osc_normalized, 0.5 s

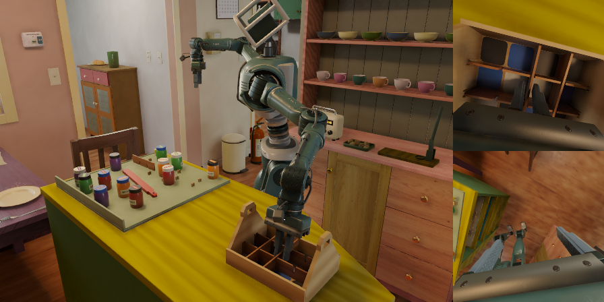R 399 -310 302, 0 0 -100, 0 -100 0, 110. L -8 805 37, 12 17 -98, 80 -60 0, 16. Base. Camera 54 1612 624, 9 -93 -34, -100 -10 -1

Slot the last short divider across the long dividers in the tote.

[0.000, 0.000, 0.000, 0.000, 0.000, 0.000, -1.00, 0.002, -0.005, 0.205, 0.000, 0.000, 0.000, 0.46, 0.000, 0.000, 0.000]
